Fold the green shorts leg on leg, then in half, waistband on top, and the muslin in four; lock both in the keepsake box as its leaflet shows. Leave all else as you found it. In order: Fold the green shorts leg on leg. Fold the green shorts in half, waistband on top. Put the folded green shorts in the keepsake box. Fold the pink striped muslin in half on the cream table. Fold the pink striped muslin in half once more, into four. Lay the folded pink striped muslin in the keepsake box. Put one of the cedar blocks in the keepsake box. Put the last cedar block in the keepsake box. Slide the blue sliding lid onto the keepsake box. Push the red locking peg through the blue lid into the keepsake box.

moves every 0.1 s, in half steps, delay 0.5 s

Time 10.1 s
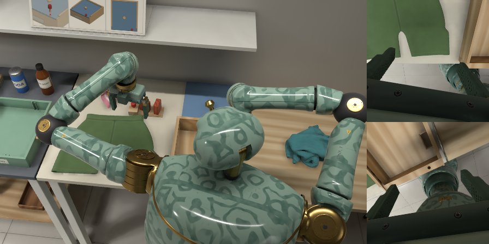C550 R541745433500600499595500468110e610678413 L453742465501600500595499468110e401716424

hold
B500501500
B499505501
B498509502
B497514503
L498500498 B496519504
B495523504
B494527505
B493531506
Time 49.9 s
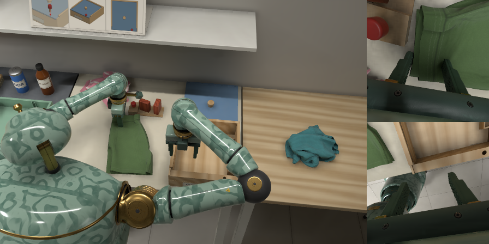C550 R499758431500600500599500489069e547718378 L435802507500600500496500400051e377754464

hold
L497504496500500500496
L499504496
L499502496500500500496
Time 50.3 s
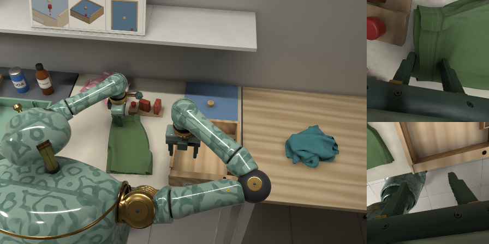C550 R499758431500600500599500489069e547718378 L435802506500600499496499400044e377754464

L499502496
L499504496502498500496
L499504494
L499502494500500500495
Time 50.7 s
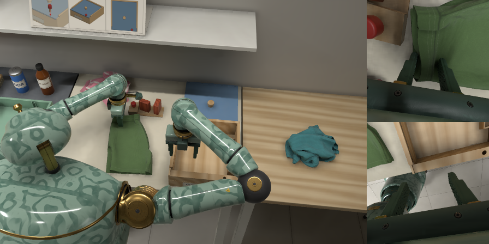C550 R499758431500600500599500489069e547718378 L434802505500600499496499400036e376754464

hold
L499504496500500500496
hold
L497502496500500500496
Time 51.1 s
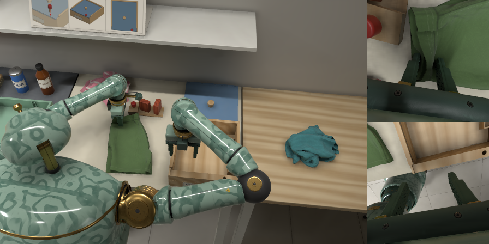C550 R499758431500600500599500489069e547718378 L434802505501600500496500400028e375755464

L497502496
L497504496500500502496
L499502496
L499502496502500500493
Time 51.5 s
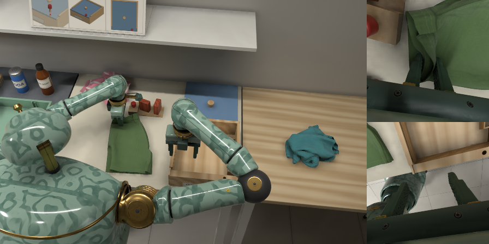C550 R499758431500600500599500489069e547718378 L435802504501600500496500400020e375755464

L499504492500500500493
L497504490500498500500
L499502492
L499504496500500500500
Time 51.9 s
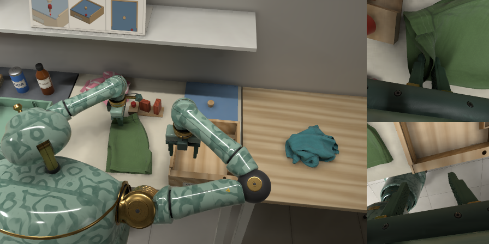C550 R499758431500600500599500489069e547718378 L434802503500600499496499400013e375755464

hold
hold
hold
hold
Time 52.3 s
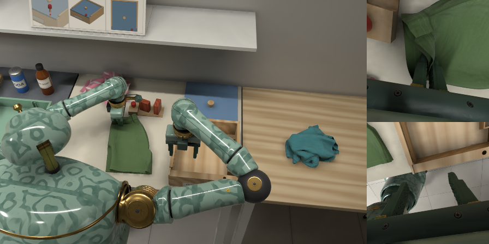C550 R499758431500600500599500489069e547718378 L434802502500600500496500400006e374756464

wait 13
L499496496
L499488496
L499480496
L499474496
L499472492502500500500
L499472490
L498470486502500500500
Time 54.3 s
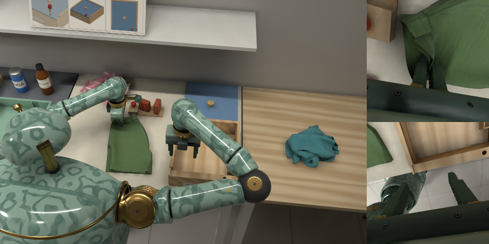C550 R499758432500600500599500489069e547718378 L434801501500600500496500400006e373756464

L500468482504500499500
L499468476504500499500
L498466472504500499500
L498468470506500499500
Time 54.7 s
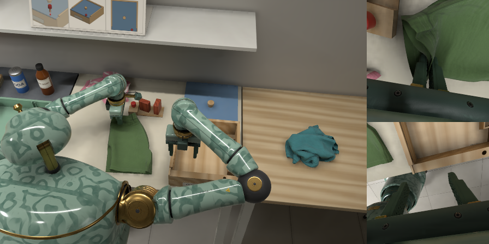C550 R499758432500600500599500489069e547718378 L434796500500600501496501400006e372754465

L500468466506500499500
L499470460506500499500
L498474456508500501500
L498478452508500501500e486486504
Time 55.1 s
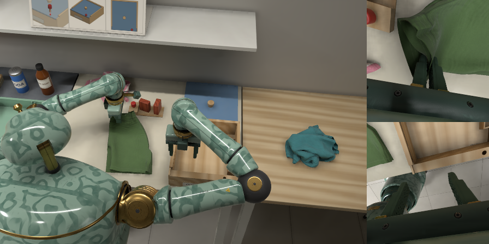C550 R499758432500600500599500489069e547718378 L434790496500600503496503400006e370751467

L497482450508500499500e490488503
L497486450508500499500e490486503
L497490448508500499500e494482503
L497496448508500501500e496486503
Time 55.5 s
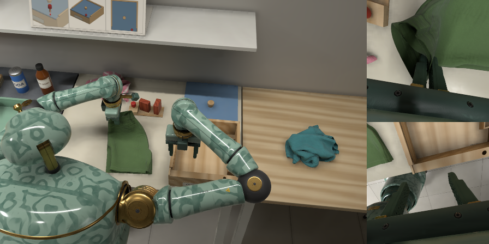C550 R499758432500600500599500489069e547718378 L434783488501600508496508400006e366747468

L497498450510500501500
L498504452508500499500
L498508454508500499500
L498510458506500499500
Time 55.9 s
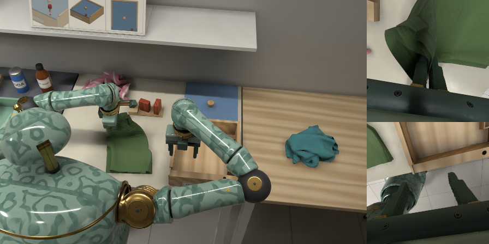C550 R499758432500600500599500489069e547718378 L433780478501599515496515401006e363743469

L499514462506500499500
L498518466506500499500
L498518468
L498518472504500501500e512510496
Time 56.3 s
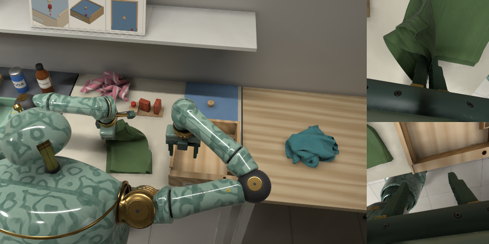C550 R499758432500600500599500489069e547718378 L433781468501598522497522402006e363741469

L499518478
L500520482502500500500
L500520484502500500500
L500518488502500500500
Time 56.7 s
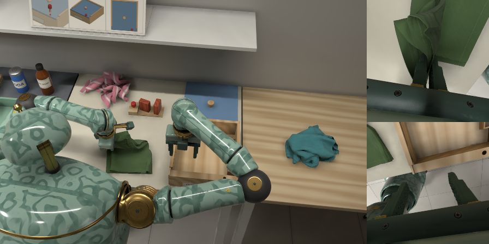C550 R499758432500600500599500489069e547718378 L433784460502596527497527404006e364740469

L499514490502500500500
L499508494502500500490
hold
hold
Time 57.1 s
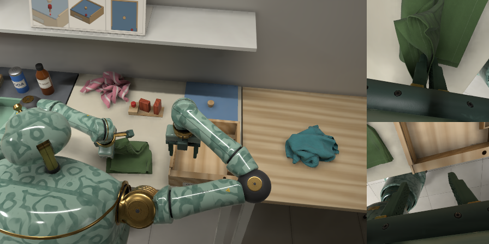C550 R499758432500600500599500489069e547718378 L432788456501596529497529404006e366742469

hold
hold
hold
hold
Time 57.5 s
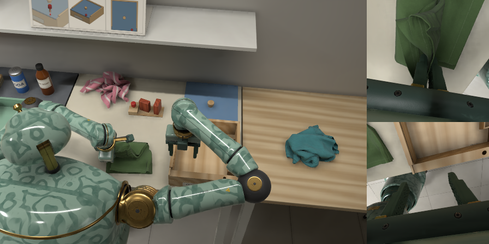C550 R499758432500600500599500489069e547718378 L432791454501595530497530405005e367744468

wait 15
L500500498
L499504496504500499500
L499506496510500499500
L499510494512502498500
L501510494514502498500
L501512492514500500500
L501512494514500500500
L501512494514500498500
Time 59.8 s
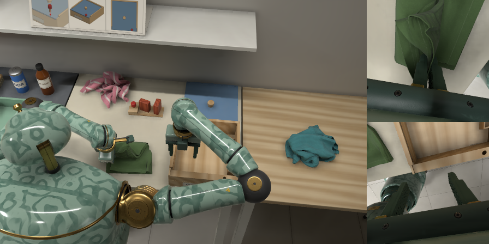C550 R499758432500600500599500489069e547718378 L432792454501595532497532405005e367744468

L499508496512500498500
L499504496
hold
hold
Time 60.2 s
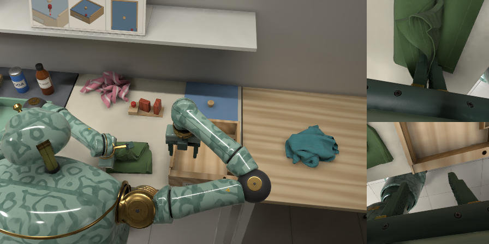C550 R499758432500600500599500489069e547718378 L433794453502591541496541409005e370743468

hold
L499496496500500500510
L499494490500500500519
L498494486
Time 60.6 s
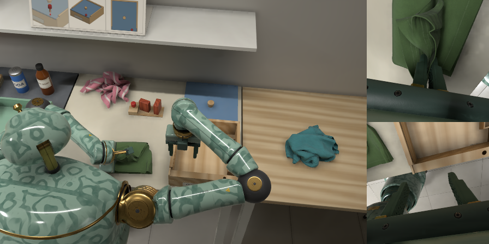C550 R499758431500600500599500489069e547718378 L433796452502588547496547412005e373743467

L498494486500500500511e508494499
L500494488e510496499
L501494490e510496497
hold
L499496496
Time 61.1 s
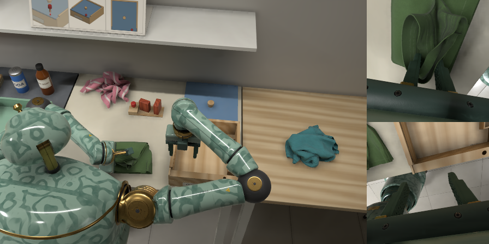C550 R499758432500600500599500489069e547718378 L433795451502589546496547412024e373742467

hold
hold
hold
hold
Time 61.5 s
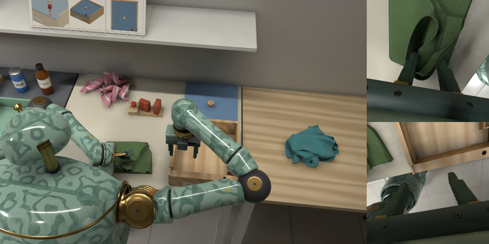C550 R499758432500600500599500489069e547718378 L433794448502589546496547412035e375741467

Le498522498
Le496544497
Le495552493
L499498496e499540492
L497488478
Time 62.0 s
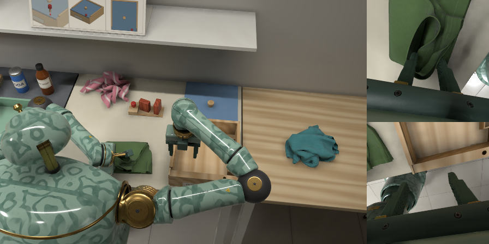C550 R499758431500600500599500489069e547718378 L433794448502589546496546412035e375740467

L497476460e528462498
L497466464496500501500e522450501
L497464478488500502500e504454503
L495462493482498500500
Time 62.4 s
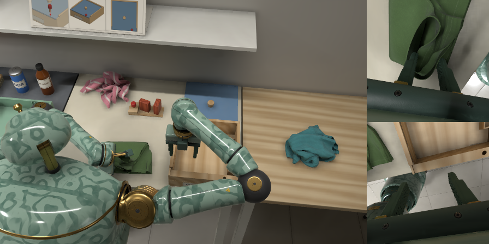C550 R499758432500600500599500489069e547718378 L433794448502589546496546411035e374747466

L492460501476498501503
L491458505472500502500
L491460511472500502512
L493460521474500501500
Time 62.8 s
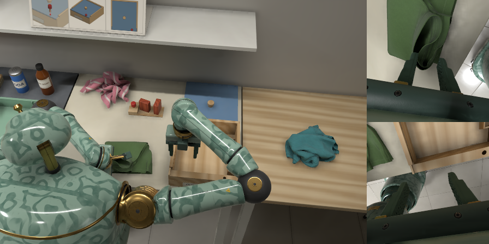C550 R499758431500600500599500489069e547718378 L432789442502589545496545411035e378743466

L494462533474500501511e463486509
L496464547476500501500e465488509
L497466555478500501509e473496506
L499470557480500503500e480494503
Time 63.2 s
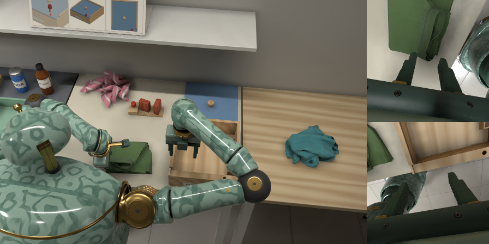C550 R499758432500600500599500489069e547718378 L431780442501596528496528404049e373738467

L499474551484500502500e484480502
L498484533e488482502
L500494512498500500500e494492501
hold
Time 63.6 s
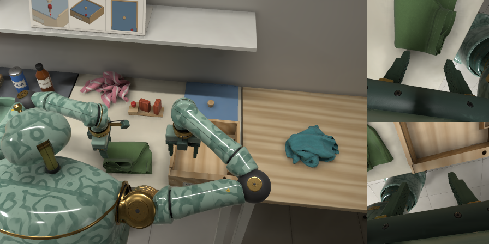C550 R499758431500600500599500489069e547718378 L430772450501600510496510401070e365736469

hold
R493500507500492500500 L483496508502492498503
R486502518500482500500 L466494517504484497504
R479504523500478498500 L455492524504480497500
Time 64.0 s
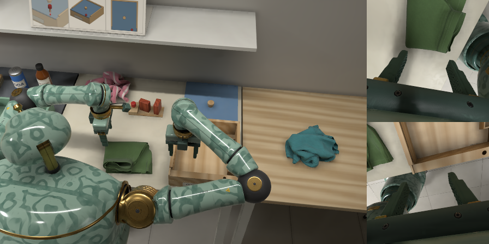C550 R499758432500600500599500489069e547718378 L430768459500600500496500400070e362733470

R477504523500476500500 L453492524504480497500
R477504525500474500500 L453490526506478497500
R475506527500474500497 L451490527506476499505e449494499
R473508528500474500500 L449492529506476499500
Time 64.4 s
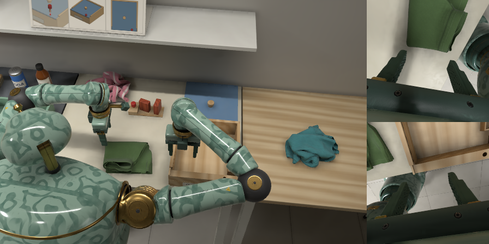C550 R499759433500600500600500493069e547718379 L428768460501600500500500400074e360733470

R473508528502472500500 L450492531506476497503
R469508528502470500500 L452490533506474497500
R467508528500468500500 L454492532506472497503
R468510532500468500500 L456494534506472497500
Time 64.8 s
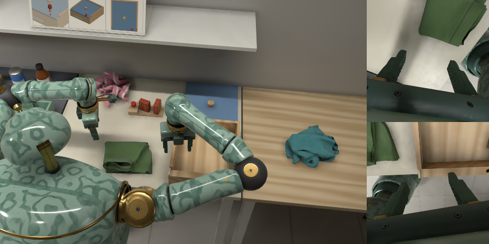C550 R494760438500600499599500511068e545715386 L418766465502600504515504401079e349731470

R466512533500468500500 L460494535506472497503
R464512531502468500500 L466494535508472497500
R462514531500466502497 L472494536508470497503e475500493
R460514532500466502500 L478496535508470497500e483504496
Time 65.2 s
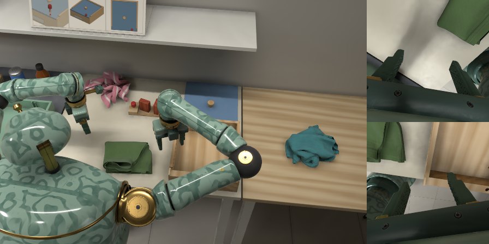C550 R488762444500600500595500532066e542714395 L408764472503600509534507406085e338729469

R460514534498466502500 L485498536507470495503
R456514534496466503500 L491498536509470493500
R452514537494466503500 L493498535509472491503
R450516537494466503500 L495500535509472489500
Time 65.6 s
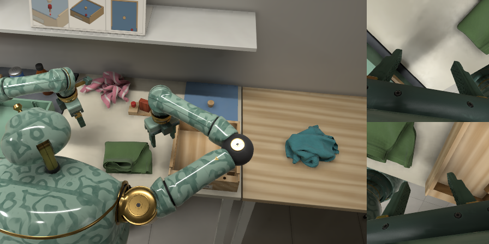C550 R480765451500600500584500554066e538714405 L400763480503599514553511416091e330728467

R450516537496466503500 L495500537509472489500
R450518535496466503500 L495498537509472491500
R450520533496468503500 L497498537509472491505
R453520528496468503500 L497502535509474491500
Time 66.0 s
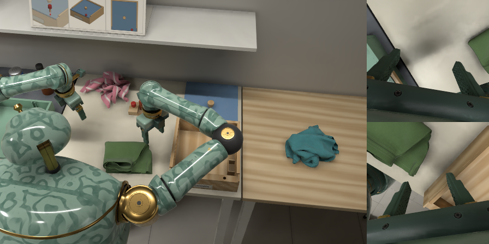C550 R471768458499600497568503573063e532716416 L397763487503598520571512430097e327729466

R457522526494468503500 L498502534509474491500
R460524521494470503500 L498500533509476491500
R464528517496472503500 L500500532507476491504e504514501
R469530510496474503500 L498502533507476491500
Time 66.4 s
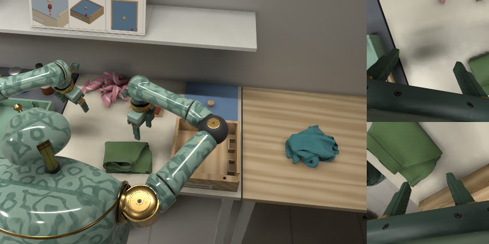C550 R460772466499600492547508588063e522719428 L396763495505596527584510447102e325730466

R474532505496476503500 L500504530507478493500
R478542501496480503500 L502502528507480493500
R480554501496484503500 L501502526507482493504
R484564498496484503500 L501502524507482493500
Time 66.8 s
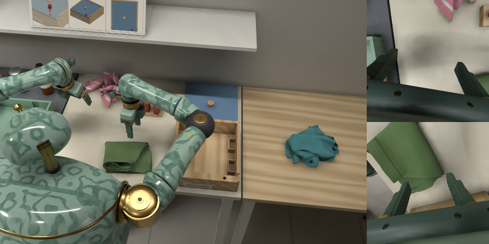C550 R451777471499599487526512596063e513724436 L395764503506594533593507464106e325731466

R488562498498486502500 L501504522505484493500
R492538499 L502502512503490496500
R496512499500498500500
hold
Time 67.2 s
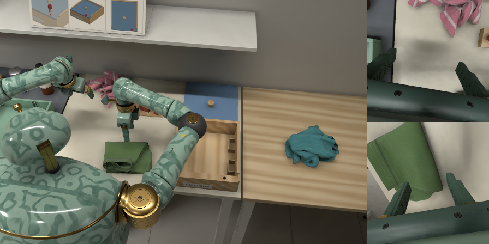C550 R446785473500599484510516598063e507730440 L395764510505592538598503480110e327733466

hold
R502502500
R502506498
R500510498
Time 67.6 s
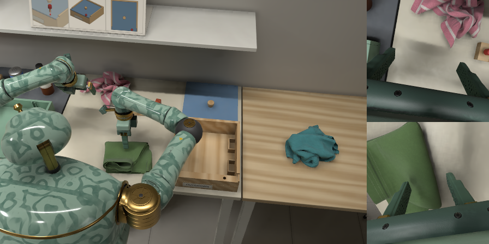C550 R444795473500598483502517598063e504739441 L395765514505591542599499489110e328734467

R500512498
R500512498
R499510496 L500498500
R499510496
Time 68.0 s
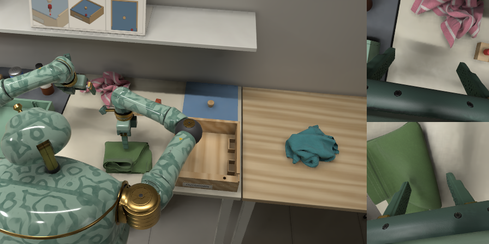C550 R444796472500598482502518598063e504739441 L395765513505591542599499489110e328734467

R499508496
R500504498
hold
hold
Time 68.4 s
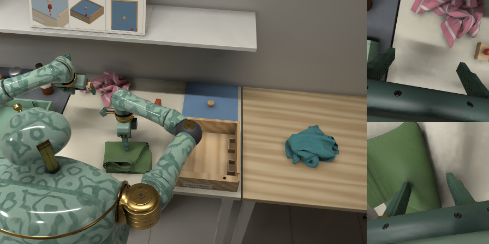C550 R444799472500598482502518598063e504741441 L395765513505591542599499489110e328734467

hold
hold
R500504498
R500506498
hold
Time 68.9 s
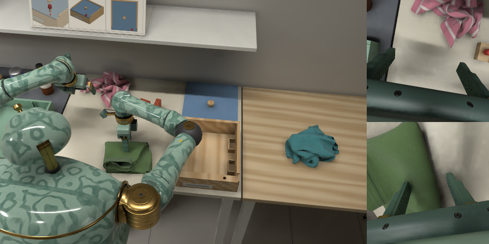C550 R443800472500598482502518598063e504742441 L395765514505591542599499489110e328734467

R500500500
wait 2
R500502498
R500506498
hold
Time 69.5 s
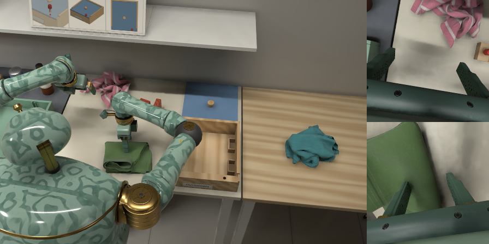C550 R443801472500598482502518598063e504743441 L395765514505591542599499489110e328734467

hold
hold
hold
R500502500
R500506500
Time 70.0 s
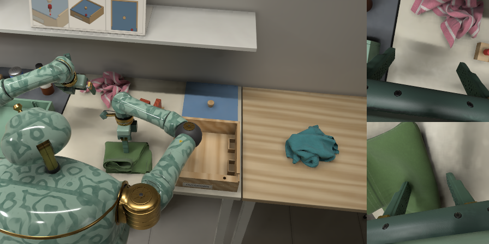C550 R443802472500598482502518598063e504743441 L395765514505591542599499489110e328734467

hold
hold
hold
hold
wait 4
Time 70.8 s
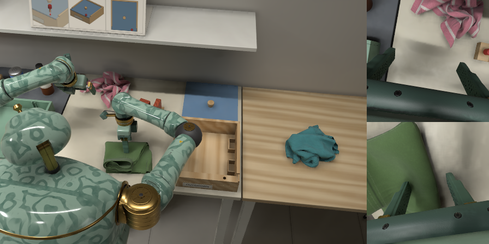C550 R443802472500599483502517599062e504744441 L395765513505591542599499489110e328734467

R499504496496500501495
R499502494494500501491
R501502494494500499500
R501502492494500499496
R501502490494500499500
R499502492494500501495
R499502492494500501500
R499502492492500501496
R499504490492500499500
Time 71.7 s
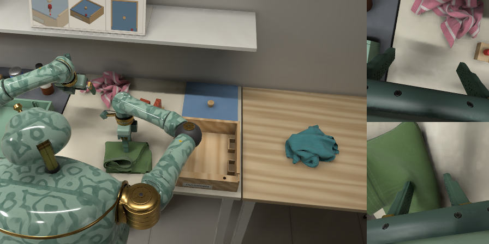C550 R443802472500598481502519598054e504743441 L395765514505591542599499489110e328734467

R501504490494500499495
R500504488494498499500
R501504490492498501493
R499504490492500501500
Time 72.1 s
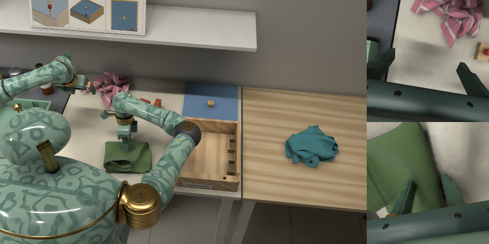C550 R443802471499597478502522597046e503743441 L395765514505591542599499489110e328734467

R499504492492500499496
R499504490492500499500
R501504490494500501495
R501506490494500501500
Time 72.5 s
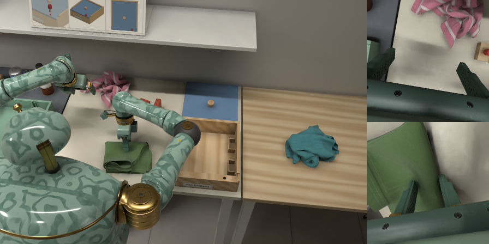C550 R443802470500597474502526597039e503743442 L395765514505591542599499489110e328734467

R501504492494500499496
R501504490494500499500
R501504490496500501494
R501504490
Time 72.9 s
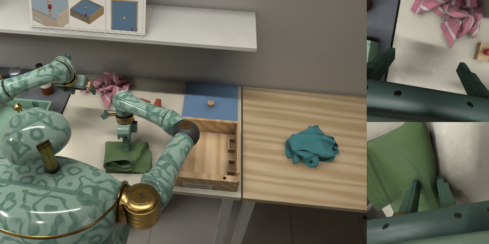C550 R443802469499595470502530595029e502743442 L395765514505591542599499489110e328734467

R501502492498498498495
R501500492
R499500494500500500493
R499500494500500500493
